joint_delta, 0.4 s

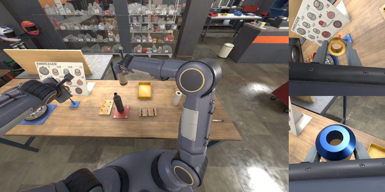R joints -31 34 -2 81 132 -26 38, 646 22 1122, 77 25 -59, 31 -95 0, 58. L joints -41 -6 -37 112 -65 33 162, 503 323 1131, 76 21 -61, -47 -47 -75, 36. Torso joints 488. Base. Head -12 49. Camera 49 -16 1499, 64 -14 -75, -22 -98 0

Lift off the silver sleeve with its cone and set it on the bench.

R530588430489500619513490 L499499501499501502499490 B500500500 E500500
